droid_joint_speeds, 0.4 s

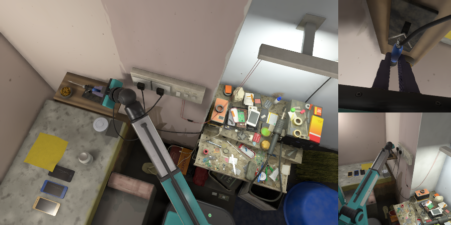R joints -48 114 239 24 -67 -45, 567 719 955, 20 78 -60, -97 6 -24, 15. Torso joints 282. Camera 134 214 2075, 36 11 -93, 30 -96 0

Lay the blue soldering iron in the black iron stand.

[0.00, -0.03, -0.009, 0.00, 0.03, -0.01, 1.00, 0.000]
